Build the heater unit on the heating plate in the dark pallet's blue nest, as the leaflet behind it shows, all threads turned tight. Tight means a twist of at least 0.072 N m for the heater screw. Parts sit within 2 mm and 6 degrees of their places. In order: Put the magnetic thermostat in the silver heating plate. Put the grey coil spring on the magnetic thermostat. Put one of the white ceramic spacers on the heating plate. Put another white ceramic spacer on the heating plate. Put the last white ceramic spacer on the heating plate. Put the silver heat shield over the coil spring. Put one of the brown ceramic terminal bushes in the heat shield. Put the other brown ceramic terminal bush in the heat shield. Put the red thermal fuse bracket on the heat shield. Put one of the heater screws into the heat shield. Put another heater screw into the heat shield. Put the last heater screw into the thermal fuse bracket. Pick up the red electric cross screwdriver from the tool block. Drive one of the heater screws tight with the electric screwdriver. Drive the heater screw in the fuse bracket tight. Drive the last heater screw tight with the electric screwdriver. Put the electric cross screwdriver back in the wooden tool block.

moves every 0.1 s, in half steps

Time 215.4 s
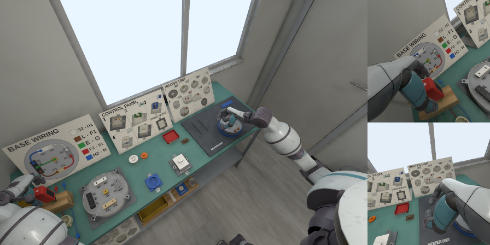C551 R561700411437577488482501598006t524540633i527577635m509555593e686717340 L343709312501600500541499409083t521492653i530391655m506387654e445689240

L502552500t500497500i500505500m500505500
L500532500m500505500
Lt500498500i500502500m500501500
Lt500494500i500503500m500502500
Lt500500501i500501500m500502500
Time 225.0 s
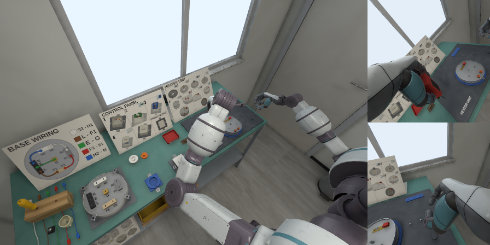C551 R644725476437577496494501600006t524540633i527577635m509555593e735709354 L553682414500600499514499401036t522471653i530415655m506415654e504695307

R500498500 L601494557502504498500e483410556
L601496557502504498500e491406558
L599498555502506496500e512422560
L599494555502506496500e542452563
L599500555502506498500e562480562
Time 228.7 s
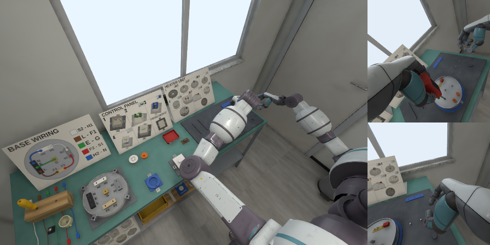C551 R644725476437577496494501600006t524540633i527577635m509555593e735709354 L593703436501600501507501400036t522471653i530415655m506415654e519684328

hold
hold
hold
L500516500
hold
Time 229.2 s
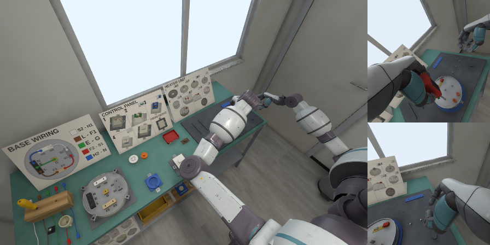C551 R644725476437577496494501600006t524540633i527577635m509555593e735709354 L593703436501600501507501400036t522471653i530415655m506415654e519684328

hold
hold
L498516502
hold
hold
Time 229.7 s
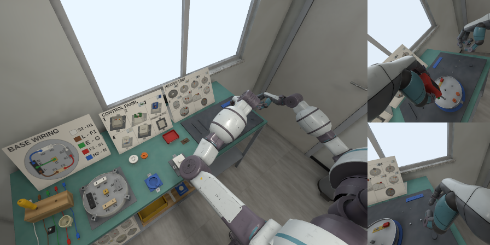C551 R644725476437577496494501600006t524540633i527577635m509555593e736709354 L593703437501600501507501400036t522471653i530415655m506415654e519684328

L498516500
hold
hold
hold
L500518502
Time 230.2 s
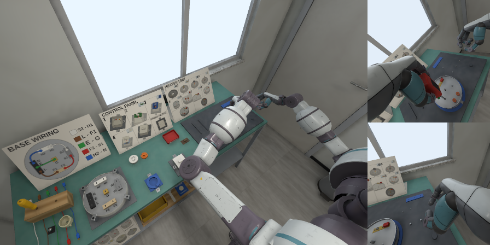C551 R644725476437577496494501600006t524540633i527577635m509555593e735709354 L593703436501600501507501400036t522471653i530415655m506415654e519684328

hold
hold
hold
hold
hold
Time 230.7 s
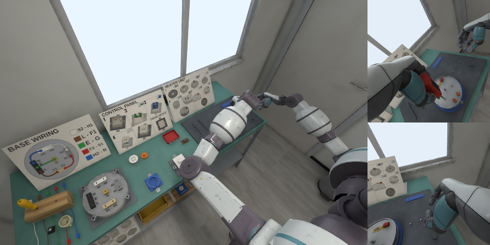C551 R644725476437577496494501600006t524540633i527577635m509555593e736709354 L593704436501600501507501400036t522471653i530415655m506415654e519684328

hold
L498518500t502473493i499519495m501510497
hold
hold
hold
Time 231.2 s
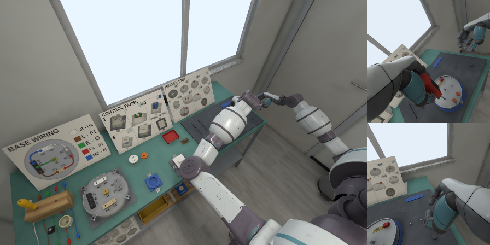C551 R644725476437577496494501600006t524540633i527577635m509555593e735709354 L593704436501600501507501400036t522471653i530415655m507415654e519685327

hold
hold
L500518502
Lt493473492i500520494m501505498
Lt488472492m500502499
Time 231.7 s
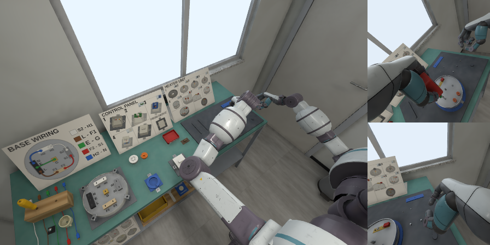C551 R644725476437577496494501600006t524540633i527577635m509555593e735709354 L592704436501600501509501400034t531472653i527415655m507420653e519685327

hold
Lt487473492
hold
L502514500500496502500t486473492m501503499
L502510500500484502500
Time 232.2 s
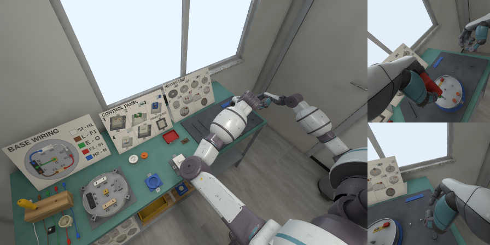C551 R644725476437577496494501600006t524540633i527577635m509555593e736709354 L592704436501600501511501401035t529471653i527414654m506419653e520685328

L500506504498476500500
L498502504498474500500t487473492
L500500500500480502500
hold
L498500500500500500500t494474492m501508497
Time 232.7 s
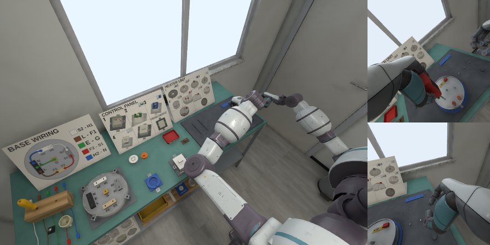C551 R644725476437577496494501600006t524540633i527577635m509555593e736709354 L593704437501600501531501405036t521471653i527414654m507415654e524686330

L496500500
hold
hold
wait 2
L500498498500502500500
L500498498500496500500
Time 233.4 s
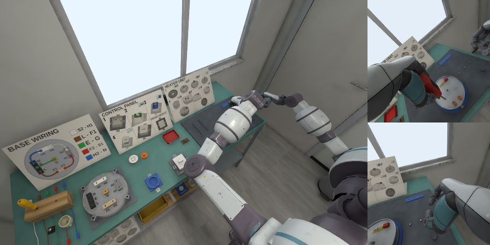C551 R644725476437577496494501600006t524540633i527577635m509555593e736709354 L592704437501600501531501405036t521471653i528415654m507415654e524686330

L500498498500492500500
L500498498500490500500e502486508
L500498498500488500500e498478510
L500496502498488500500e498474512
L502496500498488500500e498478512
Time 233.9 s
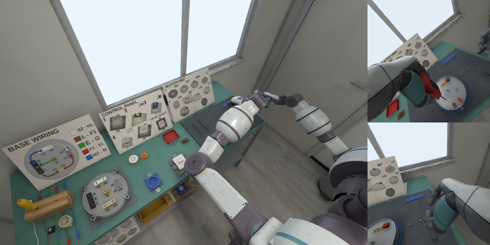C551 R644725476437577496494501600006t524540633i527577635m509555593e735709354 L592704437501600501541500409036t517472653i528416654m508414654e525683332

L502496498500488500500t500473493i501518495m499509497e498478512
L500496498500488500500e498478510
L500496496500488500500e500476510
L500496500498488500500t504473493m500510497e502478512
L502498500498492500500
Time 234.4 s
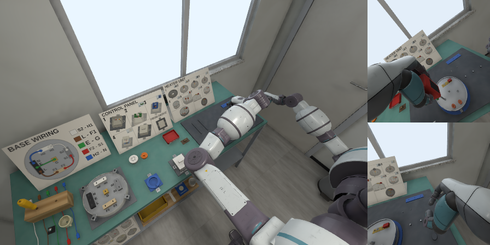C551 R644725476437577496494501600006t524540633i527577635m509555593e735709354 L592703437501600501551501414036t515472653i529417654m507414654e524677334

L500502500
Lt506473493
hold
hold
L500498500e494486504
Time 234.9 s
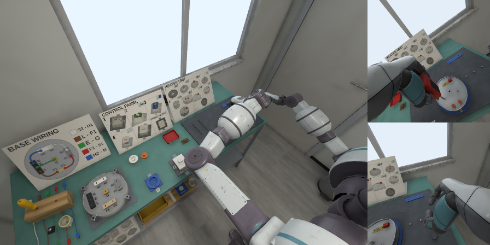C551 R644725476437577496494501600006t524540633i527577635m509555593e735709354 L592703436501600501552500415036t517472653i529416654m507414654e525677335

L500494500t506472493m499510497e488476506
L500494500500506500500e484472504
L502494500500510500500e482474500
L500496500500514500500e482482496
L500496498500514500500
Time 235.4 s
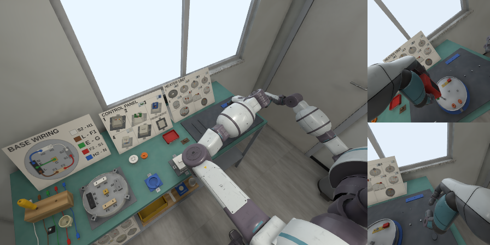C551 R644725476437577496494501600006t524540633i527577635m509555593e735709354 L593703437500600501547500412036t518472653i529416654m507415654e521671335

hold
Lt506472493
hold
hold
hold
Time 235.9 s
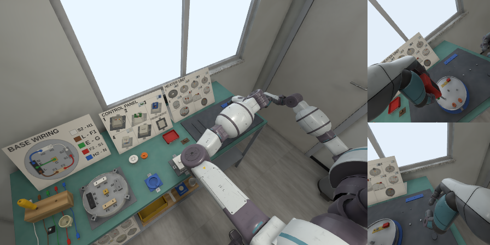C551 R644725476437577496494501600006t524540633i527577635m509555593e735709354 L592703436500600501544500410036t520472653i529416654m507416654e520671334

L500488500
L500480500
L502482500
hold
hold
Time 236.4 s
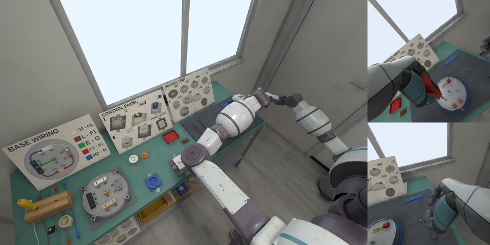C551 R644725476437577496494501600006t524540633i527577635m509555593e735709354 L593700436500600501544500410036t520472653i529416654m507416654e520670335

L498498500
hold
hold
hold
L500482506500502500500
L500468514500506500500
